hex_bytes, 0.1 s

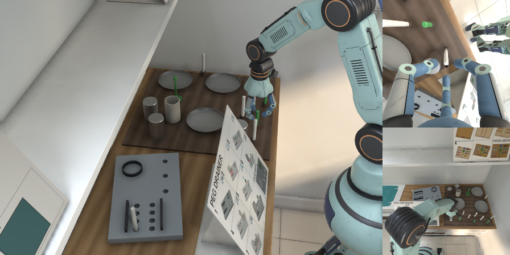R 208 996 1286, 0 100 -1, 30 -1 -95, 38, tips 0 -27 147, 23 13 146, -23 14 147. Base. Camera 1148, -1 64 77, 100 2 0

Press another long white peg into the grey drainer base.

7FD7FE8158097F77F3BC9800800800800800800800800800800800800
